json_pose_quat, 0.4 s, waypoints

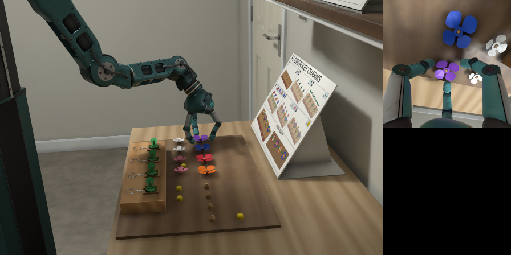R 420 312 33, 0 0 -100, -100 0 0, 61, tips 0 -39 153, 34 19 152, -33 19 152. Base. Camera 707 -1031 592, -21 91 -36, 98 21 -5
{"arm": {"position": [0.420, 0.312, 0.033], "rotation": [0.000, -0.707, 0.707, 0.003], "gripper": 0.061, "thumb": [0.000, -0.039, 0.153], "index": [0.034, 0.019, 0.152], "middle": [-0.033, 0.019, 0.152]}, "base": [0.000, 0.000, 0.000]}

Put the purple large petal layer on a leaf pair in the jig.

{"arm": {"rotation": [0.001, -0.707, 0.707, 0.003], "gripper": 0.052, "thumb": [0.000, -0.034, 0.153], "index": [0.030, 0.017, 0.152], "middle": [-0.029, 0.017, 0.152]}}
